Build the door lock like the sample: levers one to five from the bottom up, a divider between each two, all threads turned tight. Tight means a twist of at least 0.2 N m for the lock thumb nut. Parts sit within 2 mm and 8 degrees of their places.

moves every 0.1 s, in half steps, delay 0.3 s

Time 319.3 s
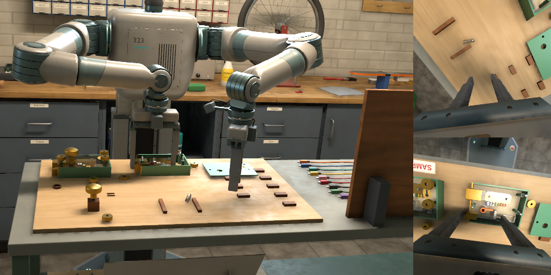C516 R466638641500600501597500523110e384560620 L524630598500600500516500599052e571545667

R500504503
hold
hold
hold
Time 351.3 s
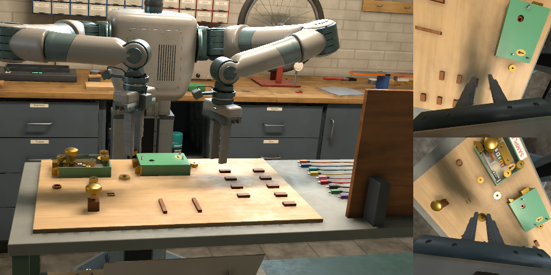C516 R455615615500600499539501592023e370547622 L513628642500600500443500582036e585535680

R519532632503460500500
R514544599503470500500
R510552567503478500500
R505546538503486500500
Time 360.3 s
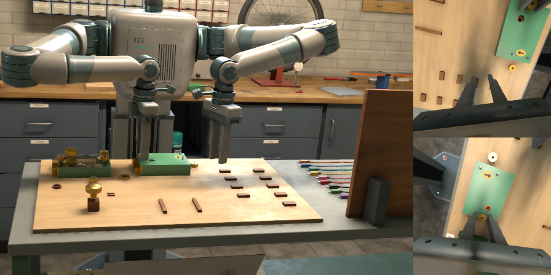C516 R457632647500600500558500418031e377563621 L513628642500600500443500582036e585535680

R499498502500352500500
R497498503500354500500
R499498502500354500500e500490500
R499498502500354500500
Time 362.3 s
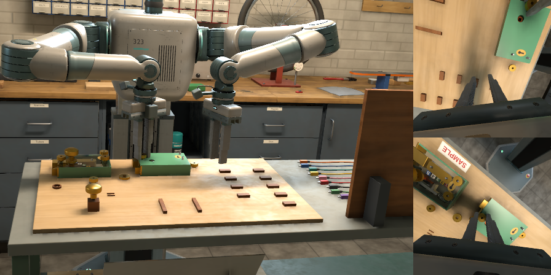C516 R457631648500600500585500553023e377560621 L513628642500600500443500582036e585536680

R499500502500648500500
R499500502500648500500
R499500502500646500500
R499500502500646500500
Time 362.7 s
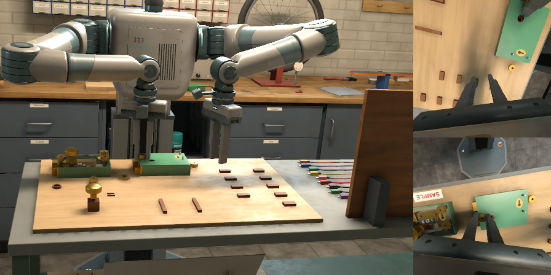C516 R457632648500600500597500474023e377561621 L513628642500600500443500582036e585536680

R499500502500648500500e502512501
R497500500500648500500
R497500500500648500500
R496500502500648500500
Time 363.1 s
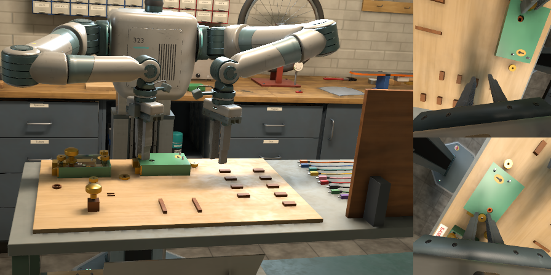C516 R457632647500600500548500412023e377564621 L513628642500600500443500582036e585535680

R497500503500648500500
R497500503500648500500e499514502
R497500503500646500500
R497500503500646500500
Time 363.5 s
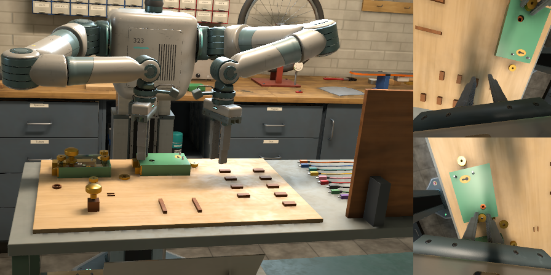C516 R457632647500600500469500405023e376566621 L513628642500600500443500582036e585536680

R497500503500646500500
R497500503500648500500e503514503
R497500503500648500500
R497500503500648500500
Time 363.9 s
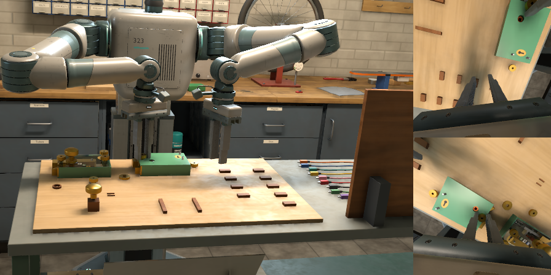C516 R457632647500600500410500457023e376568621 L513628642500600500443500582036e585536680

R497500503500644500500
R497500503500624500500
R497500503500598500500
R499500504500562500500
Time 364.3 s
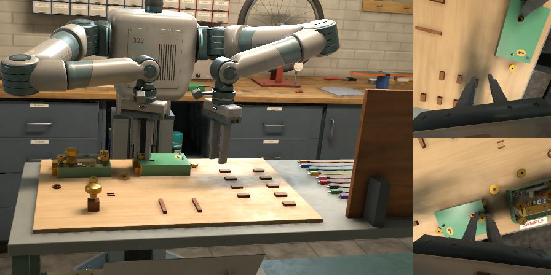C516 R457632647500600500407500536023e376570622 L513628642500600500443500582036e585536680

hold
hold
R500500503500504500500
hold
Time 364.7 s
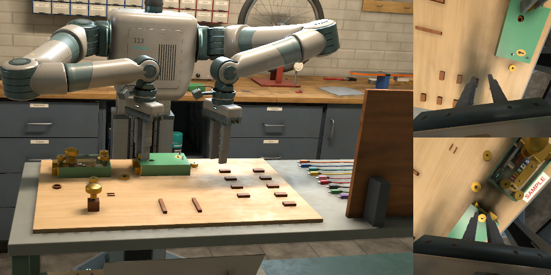C516 R457632647500600500439500579023e376572622 L513628642500600500443500582036e585536680

hold
hold
R500500503500476500510e498492499
R500500503500450500509
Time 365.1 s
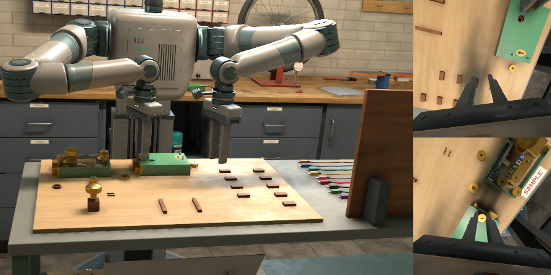C516 R457632647500600500440500580023e377572622 L513628642500600500443500582036e585536680

R499500502500414500500
R499498502500386500500
R499498502500366500500
R499498502500356500500
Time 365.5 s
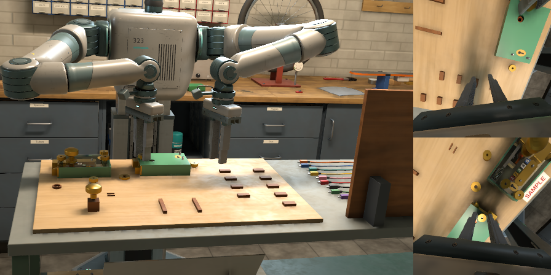C516 R457632647500600500425500566033e377571622 L513628642500600500443500582036e585536680

R499498502500354500500e501482498
R499498502500354500500
R499498502500354500500
R499498502500354500500
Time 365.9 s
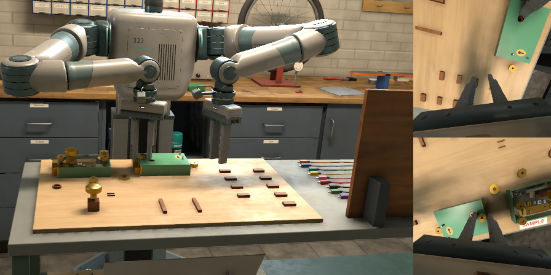C516 R457632647500600500401500486032e376569622 L513628642500600500443500582036e585536680

R499498502500354500500e501482498
R500498503500352500500
R500498503500352500500
R500498503500352500500
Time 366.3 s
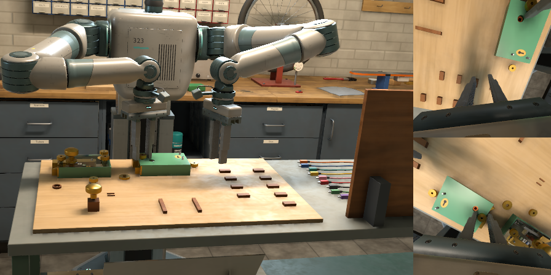C516 R457632647500600500434500425032e376567621 L513628642500600500443500582036e585536680

R499498502500354500500
R499498502500354500500
R499498502500354500500e498484499
R500498503500354500500
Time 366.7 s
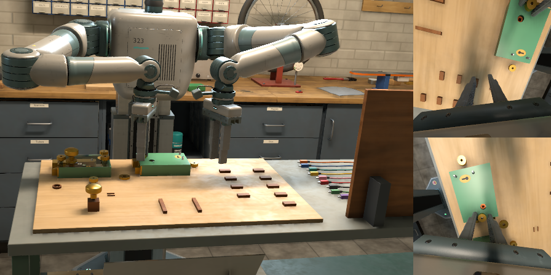C516 R457632647500600500509500400032e377564621 L513628642500600500443500582036e585536680

R500498503500354500500
R499498502500354500500
R497498503500352500500
R497500503500352500500e500486500
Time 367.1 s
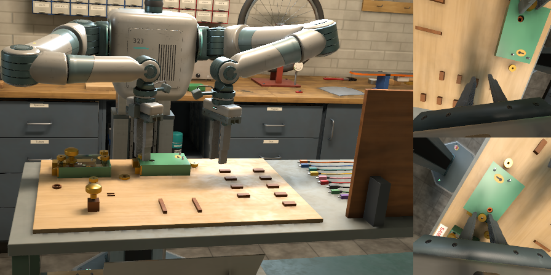C516 R457632647500600500578500438032e377562621 L513628642500600500443500582036e585536680

R497498503500352500500
R499498502499354502500
R499498502499354502500
R499498502499354502500
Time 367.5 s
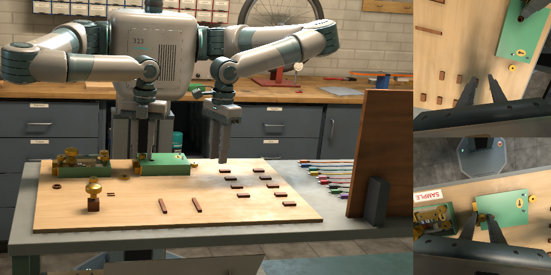C516 R457632648500600500599500514032e376560621 L513628642500600500443500582036e585536680

R499500502500354500500
R499498502500358500500e500486500
R499498502500376500500
R499498502500404500482
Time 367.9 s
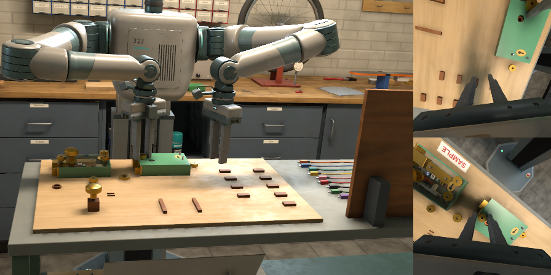C516 R457632647500600500550500587032e377559621 L513628642500600500443500582036e585536680

R499498502500460500500
R499498502500516500500
R499498502500572500500
R500498503500610500500
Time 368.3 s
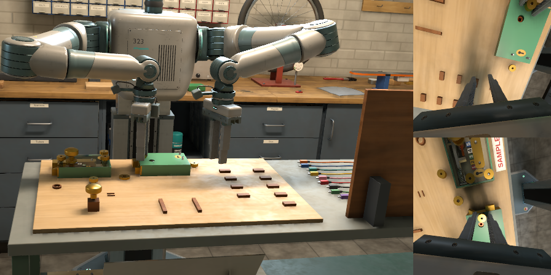C516 R457632647500600500505500600032e377557621 L513628642500600500443500582036e585536680

R500500503500634500500
R500500503500642500500e500510500
R499500502500646500500
R499500502500646500500
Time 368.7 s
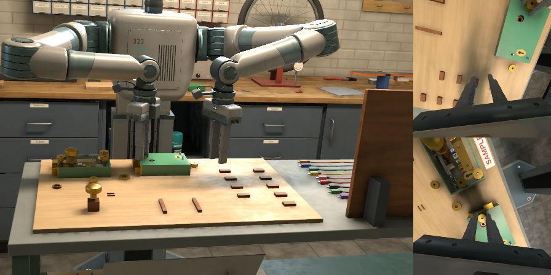C516 R457632647500600500559500581023e377559621 L513628642500600500443500582036e585536680

R499500502500646500500
R499500502500646500500
R499500502500648500500e502512501
R499500502500648500500
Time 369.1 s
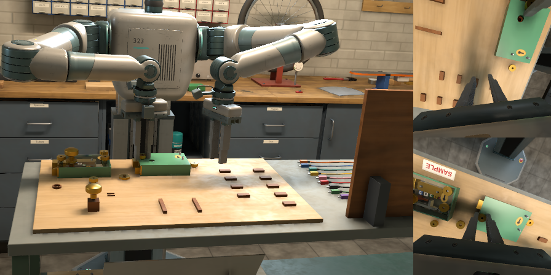C516 R457632648500600500597500523022e377560621 L513628642500600500443500582036e585536680

R499500502498648499500
R499500502498646499500
R499500502498646499500e494512501
R497500500500646500500
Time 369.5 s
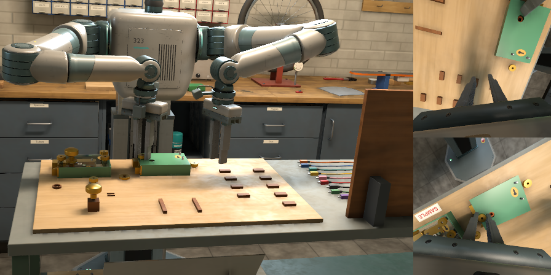C516 R457632648500600500584500445022e377562621 L513628642500600500443500582036e585536680

R497500500500646500500
R497500500500646500500
R496500502498648499500
R497500503498648499500e499514502
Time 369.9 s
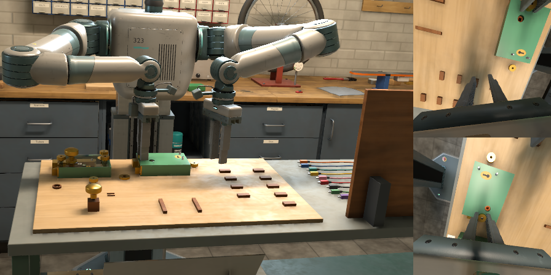C516 R457632647500600500519500402022e377564621 L513628642500600500443500582036e585536680

R497500503498648499500
R497500503500646500500
R497500503500646500500
R497500503500646500500
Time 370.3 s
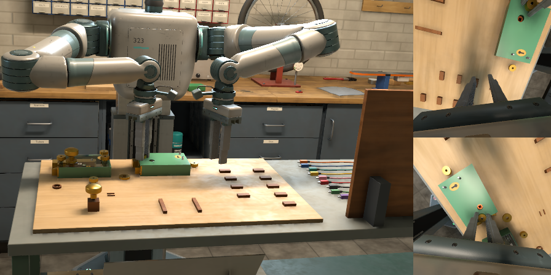C516 R457632647500600500441500419022e376566621 L513628642500600500443500582036e585536680

R497500503500646500500e500516503
R497500503500646500500
R497500503500646500500
R499500504500644500500e499516502
